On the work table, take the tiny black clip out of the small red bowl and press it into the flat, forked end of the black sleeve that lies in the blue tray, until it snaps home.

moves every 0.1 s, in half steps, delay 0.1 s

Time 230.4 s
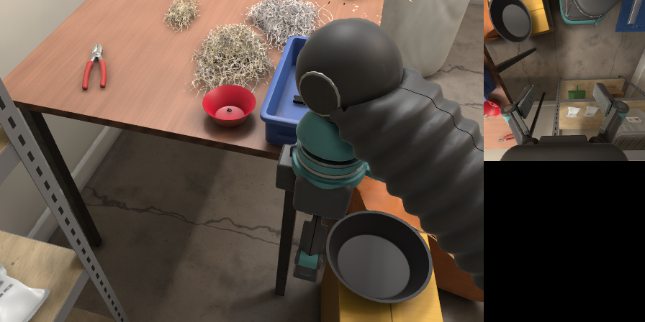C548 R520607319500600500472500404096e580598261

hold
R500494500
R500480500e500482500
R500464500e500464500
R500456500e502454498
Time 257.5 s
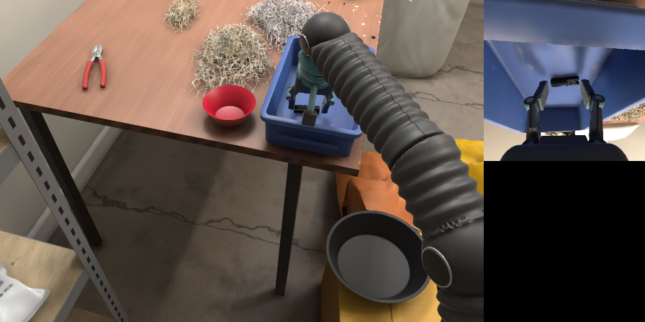C548 R534650426502593537401496515057e567614316

R504504504500490498500
R505510508500482498500
R503512508500486500500
R502508504
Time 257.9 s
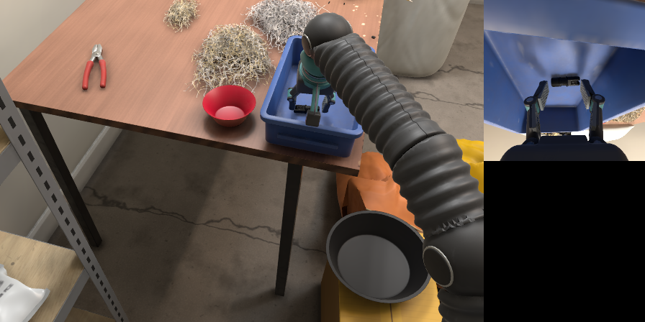C548 R535651427500593537400497508057e567614316

R500504502
hold
R498500500500500500487
hold
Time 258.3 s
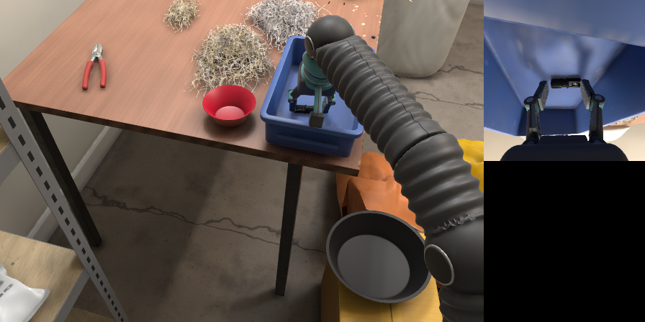C548 R535653428499593537400497506057e568614316

hold
hold
hold
hold
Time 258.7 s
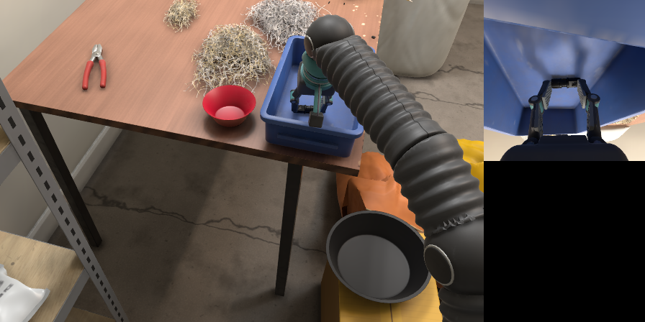C548 R535652428499593537400497506047e568614316

R500500500500500500509
hold
hold
hold
hold
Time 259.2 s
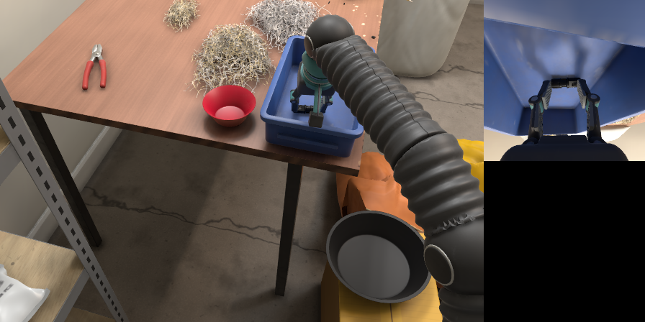C548 R535652428499593537400497506046e568614316

hold
R500494500
R500482500
R502474500494504504489
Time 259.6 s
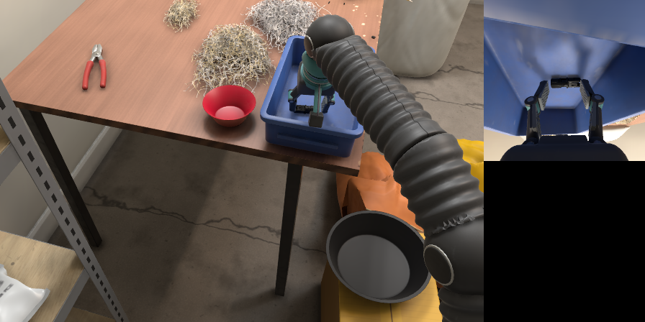C548 R535652428499593537400497506056e568614316

R502474500483516511500
R502478500474530520484
R504486498475550534500
R508494499478568544472
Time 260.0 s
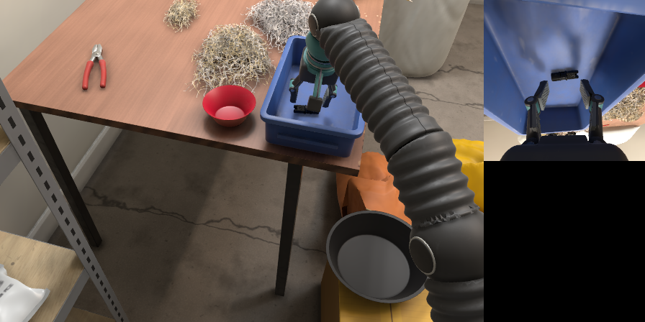C548 R535647428496596528402490518056e566622325

R508494499478576546500
R506498500476578544482
R506500500476578544500
R506500500474578544487
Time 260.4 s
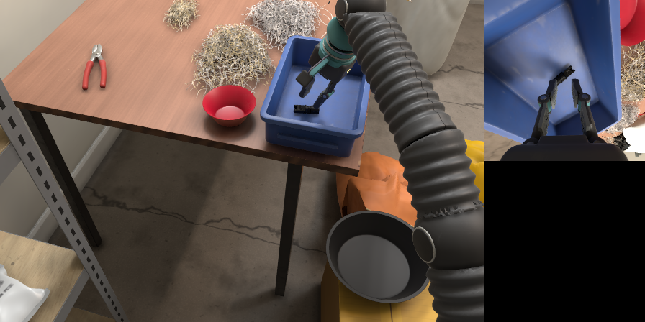C548 R536646428477595520432470567019e572625329

R506500500471578542500
R506502500469578542493
R506502498467576541500
R506504498467570539500
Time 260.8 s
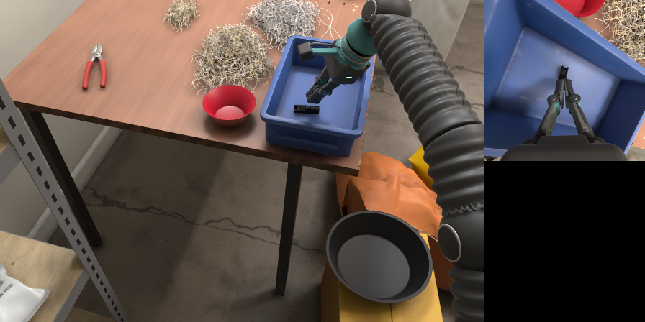C548 R537646428459589519490475596000e578619325

R506512500469558532500
R504514500478540522500
R500514500489520511500
R500508500
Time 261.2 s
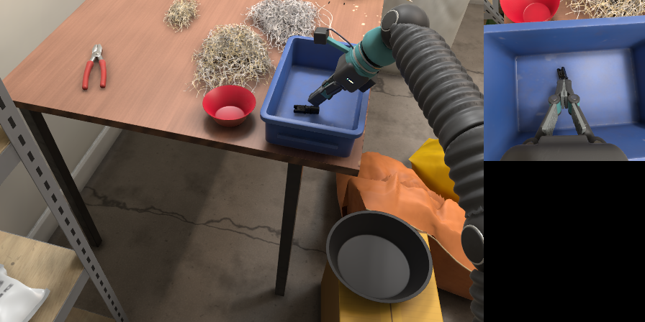C548 R538648428447583521534498594000e582615321

R500504500
hold
hold
R500506498500496500500
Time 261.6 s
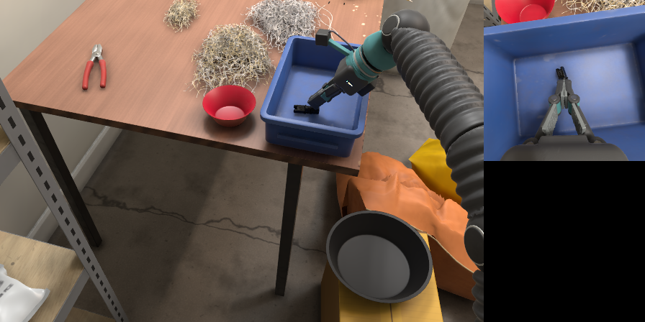C548 R538650428447582521537500593000e582615321

R498512496500494500500
R500510504
R501504514
R502504526
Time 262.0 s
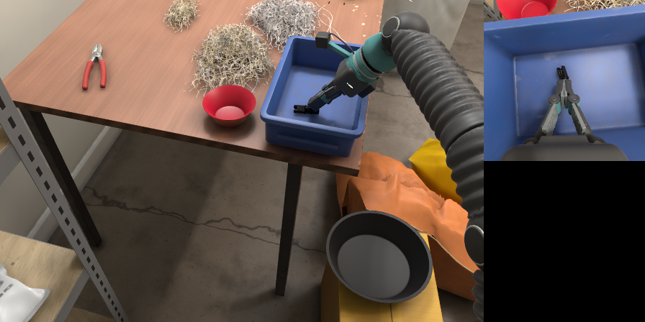C548 R538651428446582520534500594000e582615321

R502506530
R500506524
R501506518
R499500510
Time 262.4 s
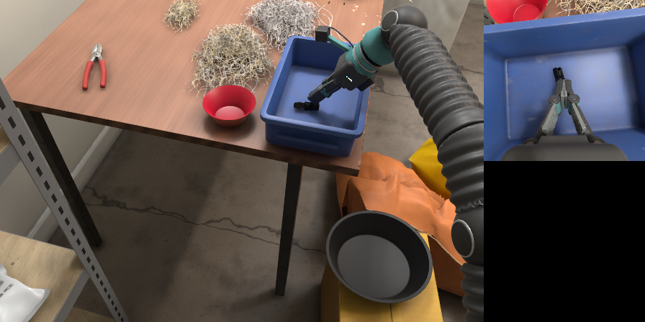C548 R539650433446582520534500594000e582621327

R498496502
R497494488
R498498476
R497502482
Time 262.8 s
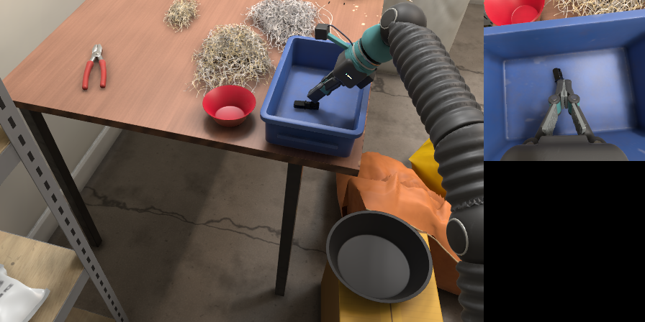C548 R539650433446582519534500594000e582622328

R498508494
R501508508
R503504516
R504506526
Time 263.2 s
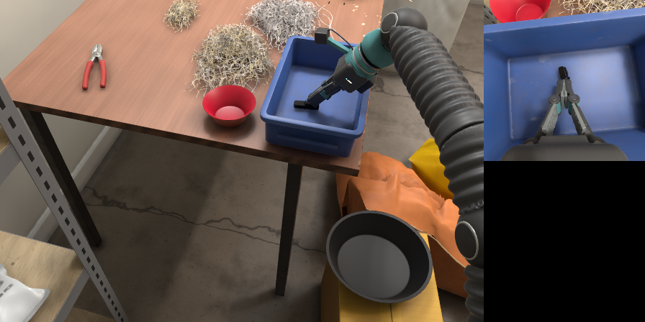C548 R538651431446582520534500594000e582619325

R504506530
R502506524
R501506518
R499502510
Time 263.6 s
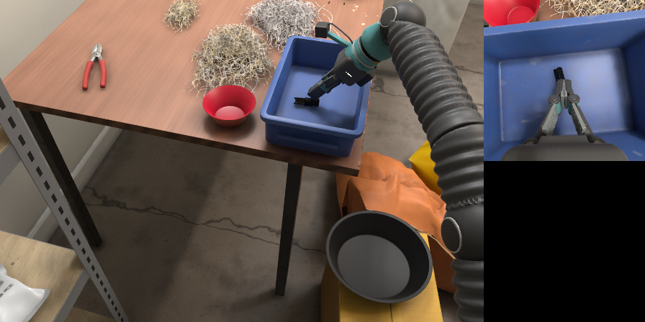C548 R539650436446582520534500594000e582627332

R498492504500498500532
R498474494
R499460488500500500500
R499466490
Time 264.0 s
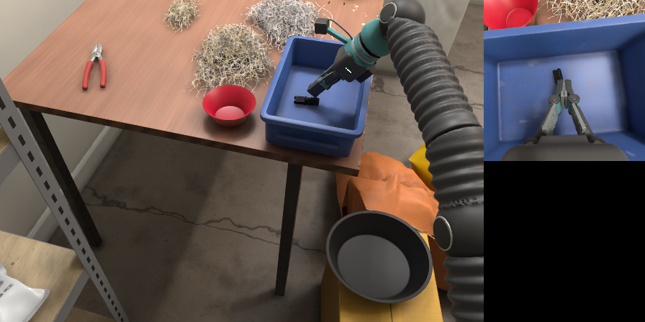C548 R539649437446582519534500594000e581630335

hold
hold
hold
hold
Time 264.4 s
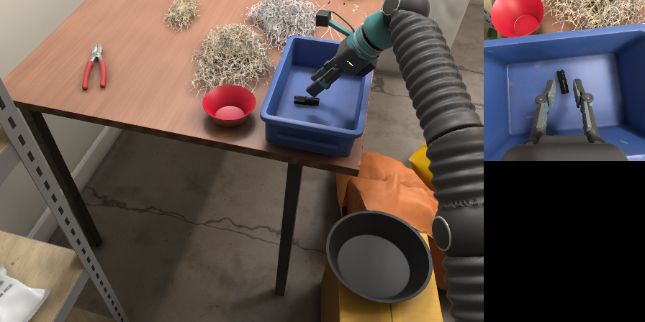C548 R539644436446582519534500594032e581631335

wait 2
R503480488502500500538
R506458476504500500500
R511434463508500503500
R511428459508500503500
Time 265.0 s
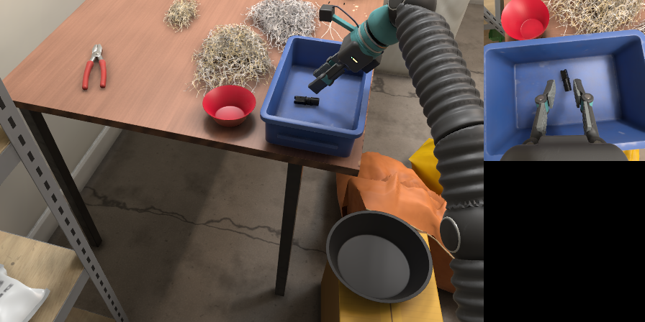C548 R540639433446581521534498594032e582627332

R514418453508500503500
R513424457508500501500
R511436465506500500500
R506454474504500502500
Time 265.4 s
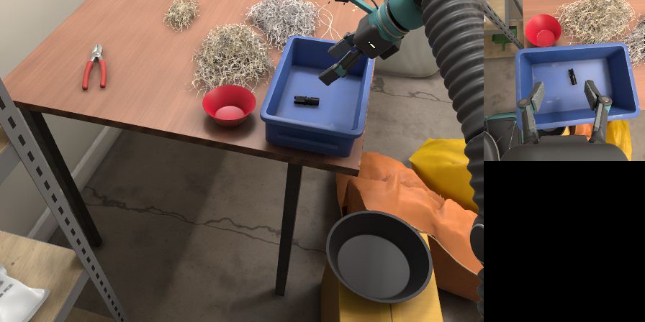C548 R542623424444579526534493594070e584614321

R503478486
R502490494
hold
R500500500
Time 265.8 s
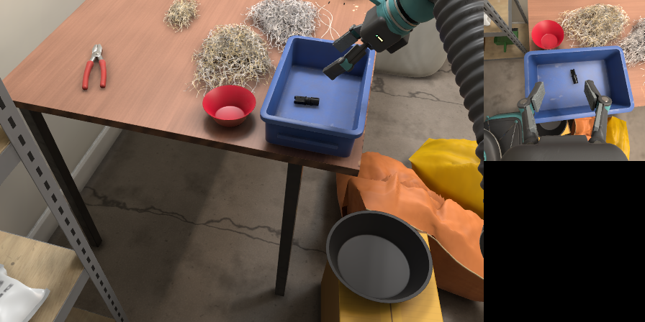C548 R543618421444578527534492594070e585611318

hold
hold
hold
hold
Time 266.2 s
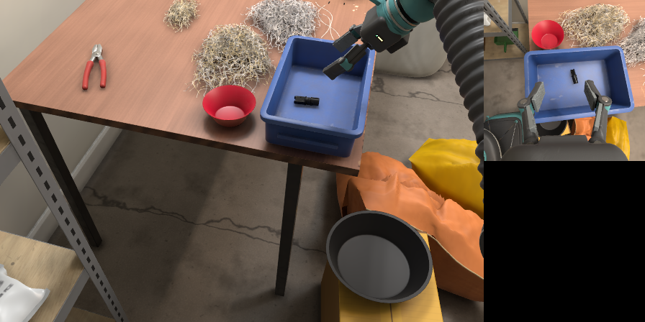C548 R543618421444578527534492594070e585612318

hold
hold
hold
hold
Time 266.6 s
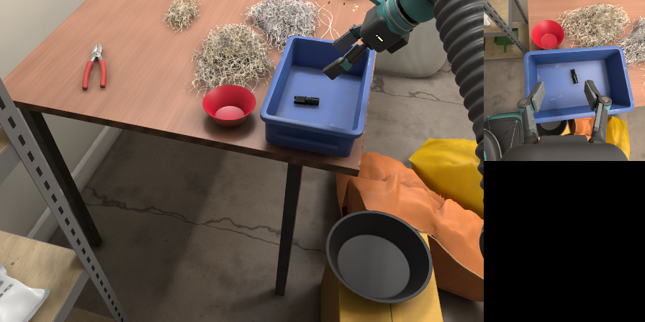C548 R543618421444578527534492594070e585612318

done
